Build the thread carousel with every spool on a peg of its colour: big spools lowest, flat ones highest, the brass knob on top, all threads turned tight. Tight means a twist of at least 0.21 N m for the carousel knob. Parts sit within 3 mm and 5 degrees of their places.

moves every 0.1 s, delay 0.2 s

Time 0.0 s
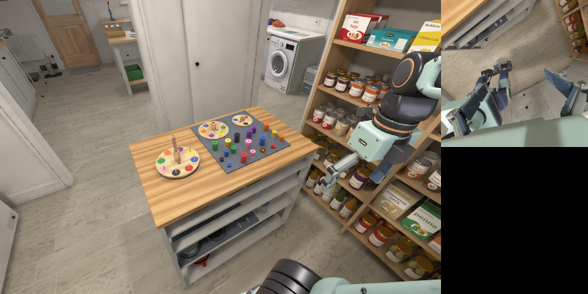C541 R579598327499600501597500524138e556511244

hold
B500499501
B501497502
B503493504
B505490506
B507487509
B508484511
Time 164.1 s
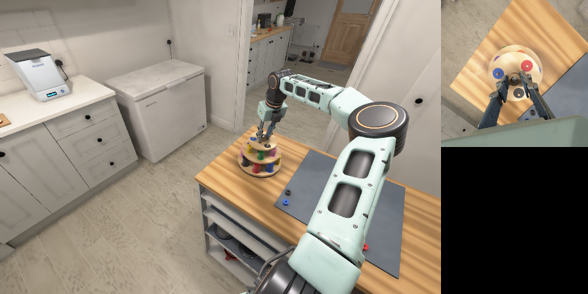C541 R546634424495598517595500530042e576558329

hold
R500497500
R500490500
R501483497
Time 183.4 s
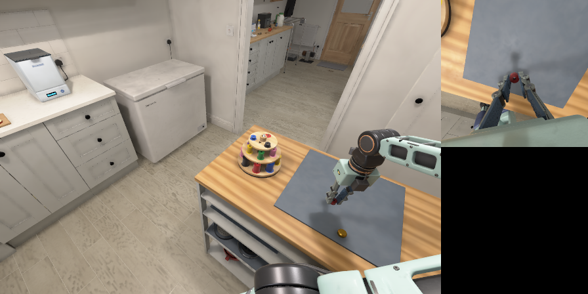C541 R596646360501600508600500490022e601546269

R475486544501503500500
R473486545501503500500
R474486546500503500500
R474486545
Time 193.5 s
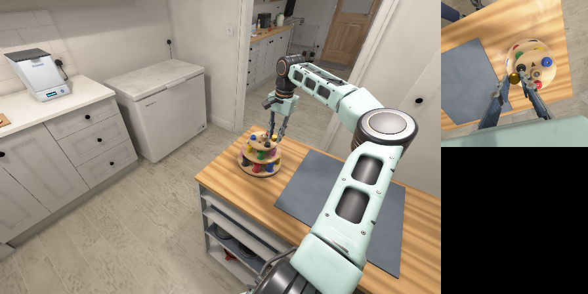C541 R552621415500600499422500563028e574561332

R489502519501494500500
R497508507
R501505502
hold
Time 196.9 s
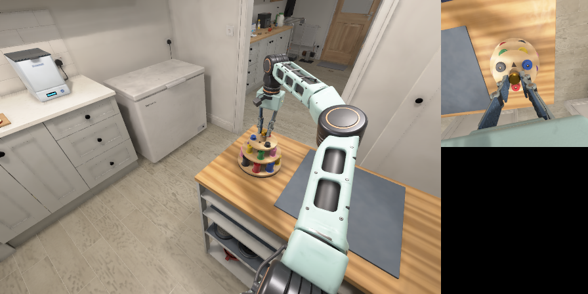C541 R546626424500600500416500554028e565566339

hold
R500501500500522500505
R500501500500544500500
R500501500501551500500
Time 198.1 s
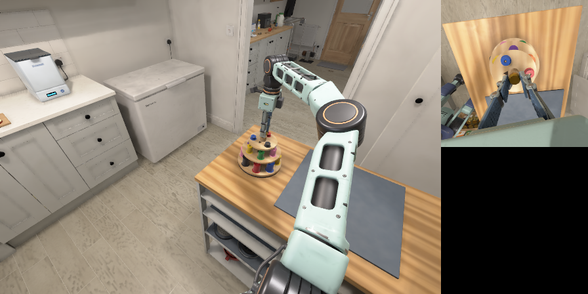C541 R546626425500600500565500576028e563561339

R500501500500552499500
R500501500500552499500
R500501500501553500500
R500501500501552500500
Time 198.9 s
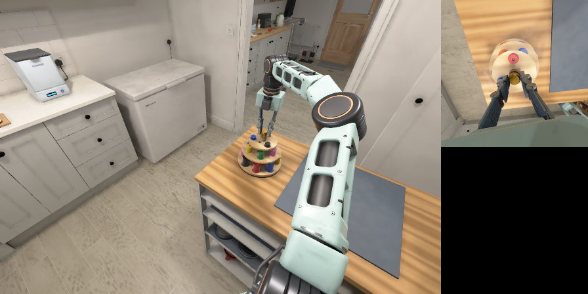C541 R546626425500600500575500434028e561557338

R501501500500552500500
R501501500500553500500
R501501500501553500500
R501501500501552499500
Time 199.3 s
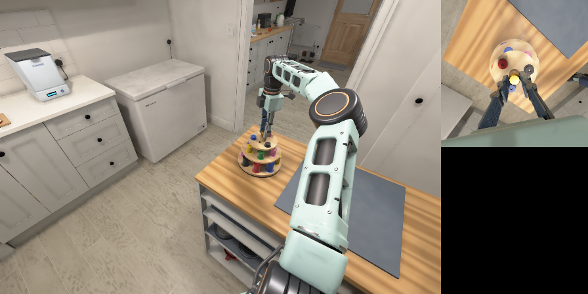C541 R546626425500600500506500400028e559555338

R501501500500552499500e498499500
R501501500501553500500
R501501500501549500500
R501501500500531499500
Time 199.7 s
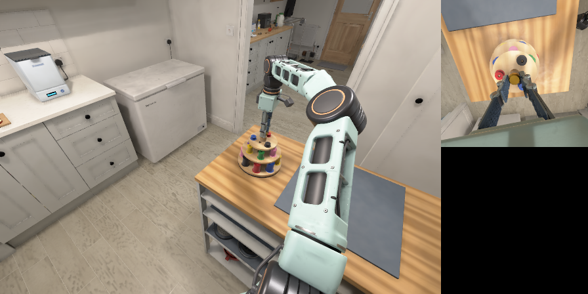C541 R546627425500600500433500426028e558553337

hold
hold
hold
R501501500500500500512
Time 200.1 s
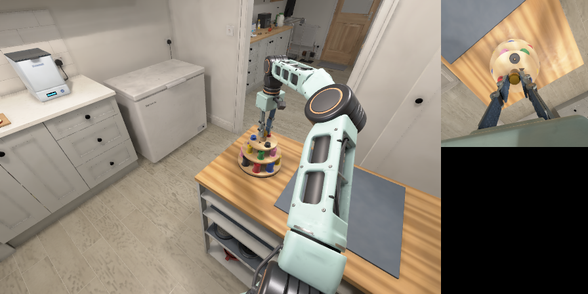C541 R546627425500600500415500447028e557553338

hold
hold
hold
R499499500500487500500
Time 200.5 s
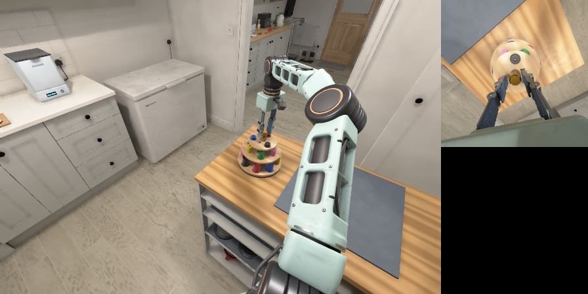C541 R546627425500600499415499447040e557553338

R499500500500466500500
R500500500500452500500
R500500500500447500500
R500500500499447500500
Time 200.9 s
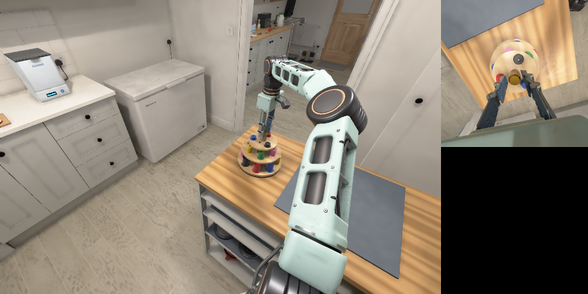C541 R546627425500600500446500416040e559554338

R500500500499448500500
R500500500500448500500
R500501500499447500500
R500500500499447500500
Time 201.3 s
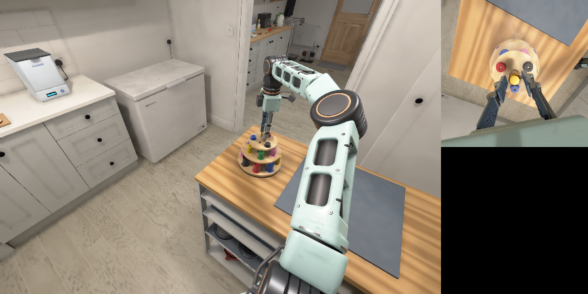C541 R546627424500600500523500403040e561557338

R500500501499447500500
R501500500499448500500
R500500500499448500500
R499500500499448500500
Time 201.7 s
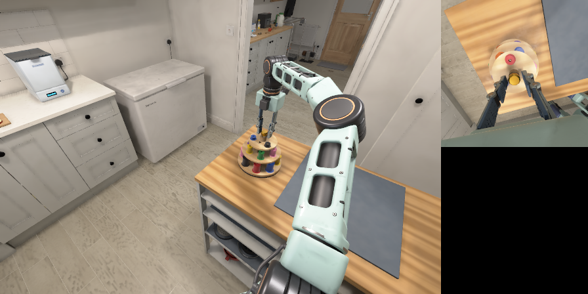C541 R546627425500600500586500450040e562560338

R499501500499447500500
R500500500500447501500
R500500500500447500500
R500500500499448500500
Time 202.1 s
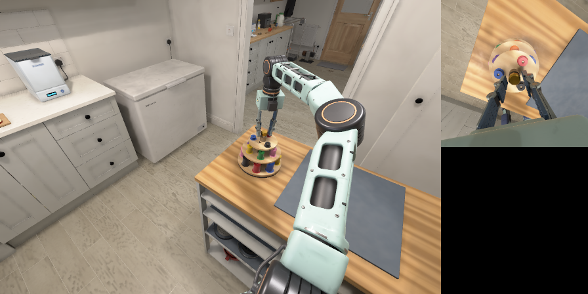C541 R546627424500600500596500528040e564562338

R499500500499447500500
R500500500499446500500
R501500500500447500500
R500501500500447500500
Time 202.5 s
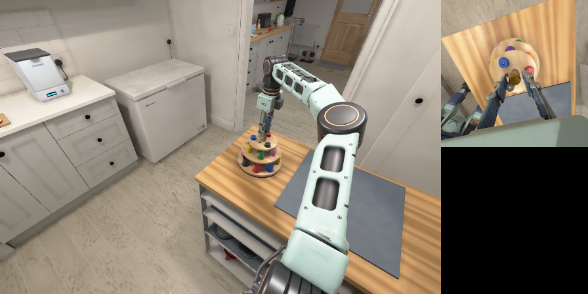C541 R546627424500600500547500588040e565564339

R500500500499447500500
R500500500499447500500
R499500501500446500500
R500500500500447500500
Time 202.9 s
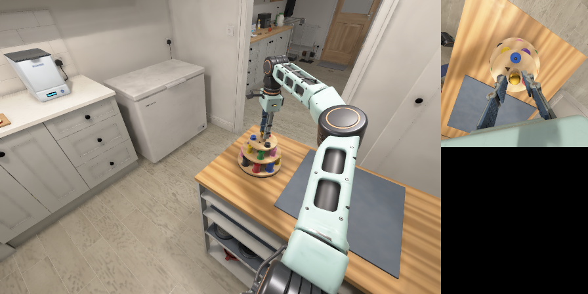C541 R546627424500600500468500595040e565566339

R500500500499447500500e498496498
R500500500499448500500
R500499500500447500500
R500500500500459500500
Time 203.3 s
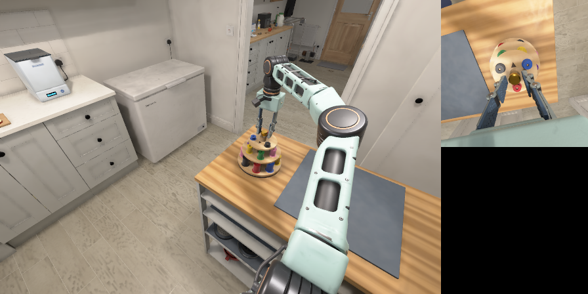C541 R546627425500600500410500543040e565566339

R500501500500481500500
hold
R500500500
R501500500500501500484
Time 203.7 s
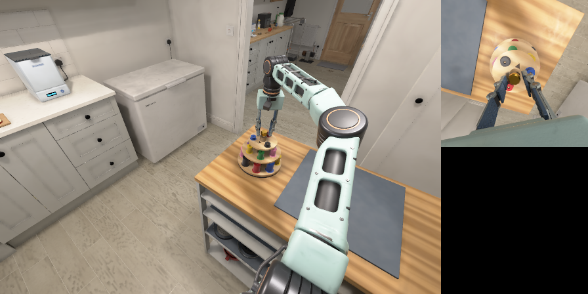C541 R546627424500600500400500506040e566566339

hold
R500500500500500500500
hold
hold
hold
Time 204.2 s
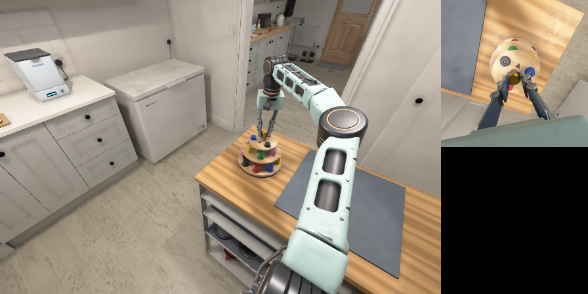C541 R546627425500600500400500507029e566566339

R500500500500512500494
R500500500500533500500
R500500500500548500500
R500500500501553500500
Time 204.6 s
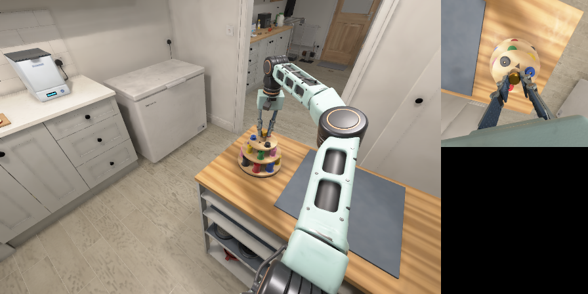C541 R546627425500600500402500520028e565566339

R500500500501553499500
R500500500501554500500
R500500500500553500500
R500500500500554500500
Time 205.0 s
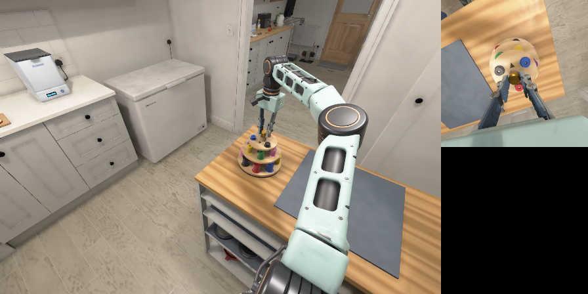C541 R546627425500600500446500584028e565564339

R500500500501553500500
R500500500501553500500
R500500500501553500500
R500500500501554500500
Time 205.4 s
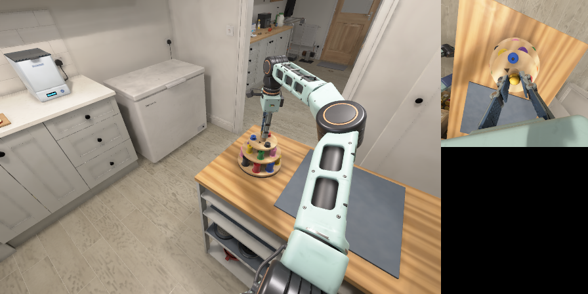C541 R546627424500600500523500597028e564562339

R500500500501553499500
R500500500501553499500
R500500500501553500500
R500500500501553500500
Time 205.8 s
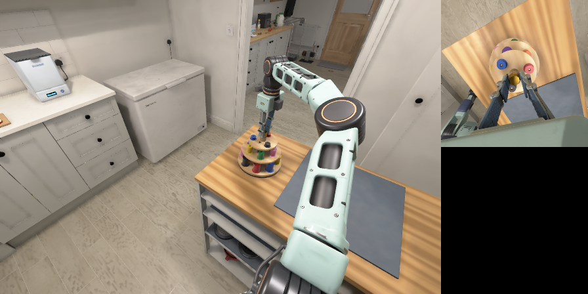C541 R546627424500600500587500550028e562560338

R501500500501554499500
R501500500500553499500
R501500500500553500500
R501500500501553499500
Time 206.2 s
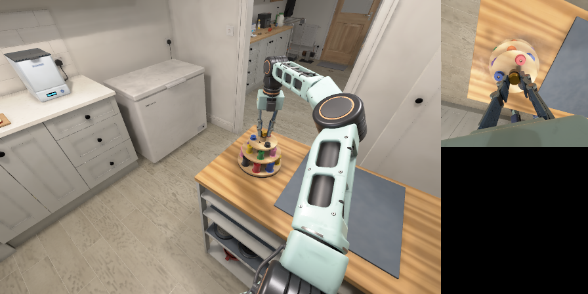C541 R546627425500600500596500472028e561557338

R501500500501553499500
R501500500501554500500
R501500500500553500500
R501500500501554500500
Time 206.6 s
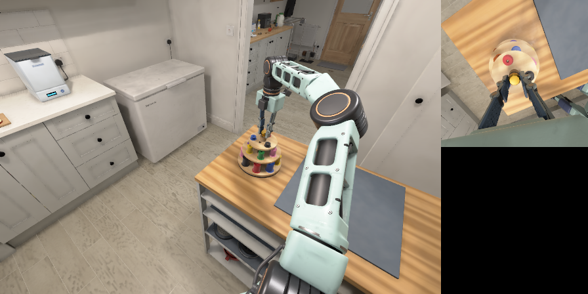C541 R546627425500600500546500411028e560555338

R501500500501553499500
R501500500500553499500e500502500
R501500500501554500500
R501500500501553500500
